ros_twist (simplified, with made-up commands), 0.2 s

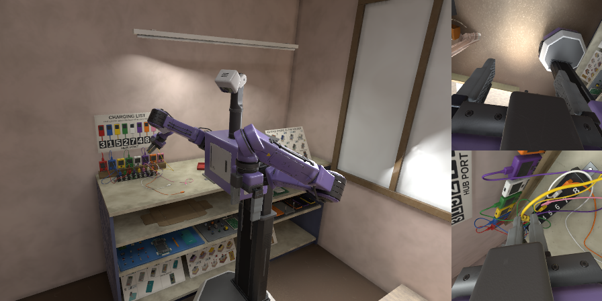R 268 -704 183, 43 -50 -75, -56 51 -65, 12. L 308 463 349, 0 0 -100, 0 -100 0, 94. Base. Camera 736 1039 753, -50 -81 -30, -86 51 4

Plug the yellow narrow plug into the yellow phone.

right_twist: {linear: {x: 0.181, y: -0.055, z: 0.016}, angular: {x: -0.55, y: 0.88, z: 0.75}}
right_gripper: {position: 0.000}
left_twist: {linear: {x: 0.000, y: 0.000, z: 0.000}, angular: {x: 0.00, y: 0.00, z: 0.00}}
left_gripper: {position: 0.094}
cmd_vel: {linear: {x: 0.000, y: 0.000}, angular: {z: 0.00}}
